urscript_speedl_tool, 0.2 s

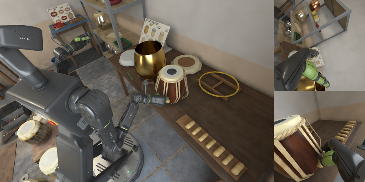R 70 705 543, 40 66 64, 85 0 -53, 0, tips 15 47 121, 16 58 122, 7 45 63, -10 43 56, -22 42 51. L -387 330 843, 96 -12 27, 25 -17 -95, 96, tips 15 12 123, 21 -106 124, 4 -106 125, -13 -107 122, -28 -104 102. Base. Camera 821, -13 74 66, 98 17 0

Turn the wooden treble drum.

speedl(in_tool([0.042, 0.006, 0.049, 0.00, 0.00, 0.00]), a=5) # right
rq_move(254) # right
set_thumb([0.000, 0.000, 0.000]) # right
set_index([0.000, 0.000, 0.000]) # right
set_middle([0.000, 0.000, 0.000]) # right
set_ring([0.000, 0.000, 0.000]) # right
set_little([0.000, 0.000, 0.000]) # right
speedl(in_tool([0.000, 0.000, 0.000, 0.00, 0.00, 0.00]), a=5) # left
rq_move(0) # left
set_thumb([0.000, 0.000, 0.000]) # left
set_index([0.000, 0.000, 0.000]) # left
set_middle([0.000, 0.000, 0.000]) # left
set_ring([0.000, 0.000, 0.000]) # left
set_little([0.000, 0.000, 0.000]) # left
set_base([0.000, 0.000, 0.00])
